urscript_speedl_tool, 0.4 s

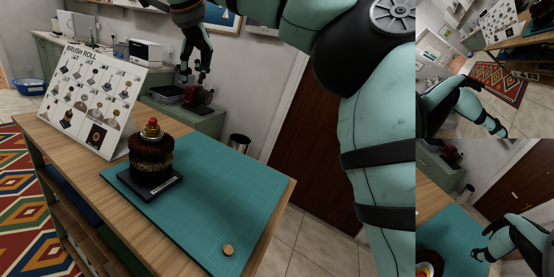R -18 90 436, -4 100 -5, 69 7 72, 21, tips 13 16 105, 12 63 106, 5 36 62. L -367 141 -109, 0 100 0, 53 0 -85, 81, tips 13 10 103, 18 -89 104, 3 -90 105. Base. Head -33 14. Camera 1241, 8 48 88, 99 -17 0

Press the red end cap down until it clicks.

halt
